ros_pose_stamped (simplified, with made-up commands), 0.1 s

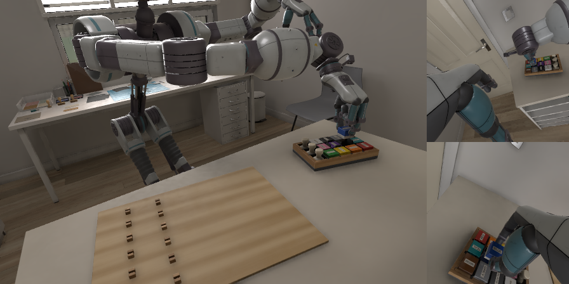R 864 199 90, 2 -2 -100, 84 -54 3, 17, tips 21 31 153, 23 81 155, 9 55 81. L 564 425 323, 0 0 -100, -100 0 0, 119, tips 22 14 152, 30 -130 154, 6 -130 154. Camera 1090 -558 425, -67 59 -44, 70 71 -10
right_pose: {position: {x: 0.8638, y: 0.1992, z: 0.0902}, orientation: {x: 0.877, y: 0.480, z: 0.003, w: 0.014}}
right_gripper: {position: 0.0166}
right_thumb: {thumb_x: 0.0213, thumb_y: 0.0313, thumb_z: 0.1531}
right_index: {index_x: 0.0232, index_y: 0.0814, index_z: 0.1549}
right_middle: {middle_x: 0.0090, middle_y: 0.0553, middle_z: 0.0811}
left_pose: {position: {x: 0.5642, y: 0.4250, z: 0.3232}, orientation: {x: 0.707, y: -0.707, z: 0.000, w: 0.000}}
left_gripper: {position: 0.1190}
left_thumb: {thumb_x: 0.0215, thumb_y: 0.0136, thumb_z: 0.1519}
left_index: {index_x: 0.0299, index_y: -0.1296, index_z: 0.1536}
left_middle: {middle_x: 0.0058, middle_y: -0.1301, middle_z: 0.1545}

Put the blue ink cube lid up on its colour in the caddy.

right_pose: {position: {x: 0.8658, y: 0.1981, z: 0.0832}, orientation: {x: 0.877, y: 0.481, z: 0.010, w: 0.015}}
right_gripper: {position: 0.0016}
right_thumb: {thumb_x: 0.0222, thumb_y: 0.0378, thumb_z: 0.1521}
right_index: {index_x: 0.0240, index_y: 0.0752, index_z: 0.1537}
right_middle: {middle_x: 0.0090, middle_y: 0.0545, middle_z: 0.0817}
left_pose: {position: {x: 0.5641, y: 0.4233, z: 0.3235}, orientation: {x: 0.707, y: -0.707, z: 0.000, w: 0.000}}
